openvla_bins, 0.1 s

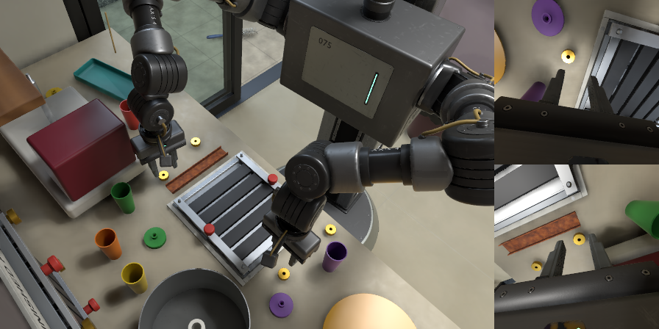R -200 6 982, -3 58 81, -83 44 -34, 38. L 81 187 865, -3 57 82, -68 -61 40, 38. Base. Camera 886, 3 -58 -82

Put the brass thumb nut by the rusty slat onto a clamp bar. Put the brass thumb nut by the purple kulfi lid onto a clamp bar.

125 124 130 127 124 121 89 128 133 125 128 128 128 89 128 128 128
